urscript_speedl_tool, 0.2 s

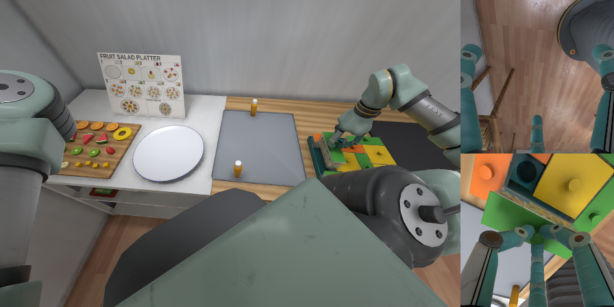R 403 454 371, 0 100 0, -10 0 -99, 9, tips 0 -13 146, 10 6 146, -12 7 146. L -469 317 -35, 0 100 0, 85 0 52, 142, tips 0 82 147, 71 -41 147, -71 -41 147. Base. Head -31 54. Camera 590, 0 81 58, 100 0 0

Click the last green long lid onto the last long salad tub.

speedl(in_tool([-0.001, -0.001, 0.004, 0.00, 0.00, 0.00]), a=5) # right
rq_move(235) # right
set_thumb([0.000, 0.000, 0.000]) # right
set_index([0.000, 0.000, 0.000]) # right
set_middle([0.000, 0.000, 0.000]) # right
speedl(in_tool([0.000, 0.000, 0.000, 0.00, 0.00, 0.00]), a=5) # left
rq_move(0) # left
set_thumb([0.000, 0.000, 0.000]) # left
set_index([0.000, 0.000, 0.000]) # left
set_middle([0.000, 0.000, 0.000]) # left
set_base([0.000, 0.000, 0.00])
set_head([0.00, 0.00])
